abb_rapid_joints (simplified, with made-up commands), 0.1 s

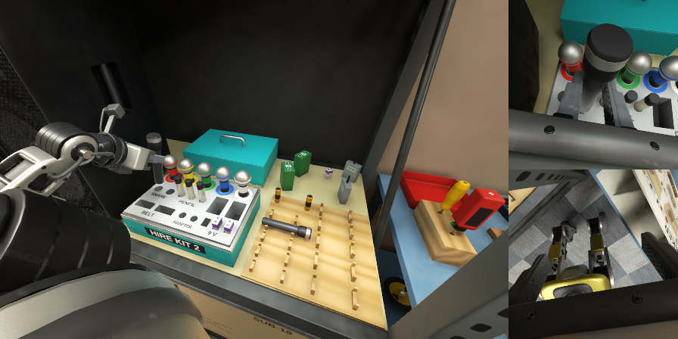R joints 117 48 -80 128 -57 101 -95, 281 -152 1166, 0 0 -100, 0 -100 0, 110. L joints 120 146 -100 133 -118 60 7, 248 569 1061, 69 39 -61, 39 -91 -13, 24. Torso joints 454. Base. Head 43 35. Camera 104 61 1344, 59 56 -58, 68 -73 0
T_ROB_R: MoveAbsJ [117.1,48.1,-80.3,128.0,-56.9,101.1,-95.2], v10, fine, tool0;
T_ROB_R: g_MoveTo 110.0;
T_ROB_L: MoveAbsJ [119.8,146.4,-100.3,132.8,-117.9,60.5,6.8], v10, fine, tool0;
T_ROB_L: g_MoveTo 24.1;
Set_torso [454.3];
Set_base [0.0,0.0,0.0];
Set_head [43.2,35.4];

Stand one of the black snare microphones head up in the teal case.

T_ROB_R: MoveAbsJ [117.1,48.1,-80.3,128.0,-57.0,101.1,-95.2], v10, fine, tool0;
T_ROB_L: MoveAbsJ [105.7,146.8,-101.3,129.3,-115.9,42.1,11.7], v600, fine, tool0;
T_ROB_L: g_MoveTo 0.0;
Set_base [0.0,-0.1,0.0];
